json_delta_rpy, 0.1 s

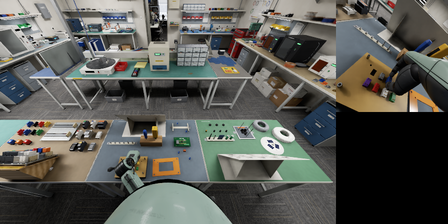R 443 258 63, -2 0 -100, 100 -1 -2, 9, tips 20 37 148, 21 75 149, 8 54 76, -14 51 67. Base. Head 0 45. Camera 111 0 933, 71 0 -71, 0 -100 0

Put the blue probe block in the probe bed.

{"arm": {"position": {"x": 0.8, "y": 0.1, "z": -0.1}, "grip": 0.09, "index": {"index_x": 0.0, "index_y": 1.4, "index_z": 0.4}}}
